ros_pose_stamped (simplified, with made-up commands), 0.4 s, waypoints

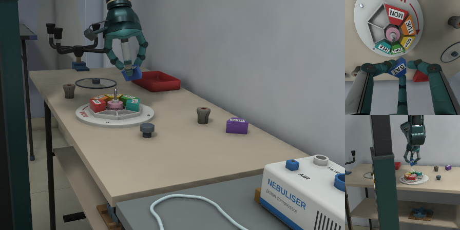R 106 314 124, -9 31 -95, -71 65 28, 32, tips 0 -25 152, 18 10 150, -24 14 153. Base. Camera 817 -460 338, -56 77 -31, 80 60 5
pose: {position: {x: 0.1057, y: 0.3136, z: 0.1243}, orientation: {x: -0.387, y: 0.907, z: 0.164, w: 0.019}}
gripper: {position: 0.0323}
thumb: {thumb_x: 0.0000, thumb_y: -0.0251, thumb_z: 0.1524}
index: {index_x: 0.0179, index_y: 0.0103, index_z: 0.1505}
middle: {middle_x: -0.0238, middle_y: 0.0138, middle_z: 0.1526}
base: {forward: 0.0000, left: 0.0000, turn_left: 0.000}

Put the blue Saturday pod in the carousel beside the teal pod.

pose: {position: {x: 0.1366, y: 0.2674, z: 0.1232}, orientation: {x: -0.596, y: 0.802, z: 0.041, w: -0.031}}
gripper: {position: 0.0130}
thumb: {thumb_x: 0.0000, thumb_y: -0.0140, thumb_z: 0.1483}
index: {index_x: 0.0113, index_y: 0.0068, index_z: 0.1479}
middle: {middle_x: -0.0103, middle_y: 0.0072, middle_z: 0.1471}
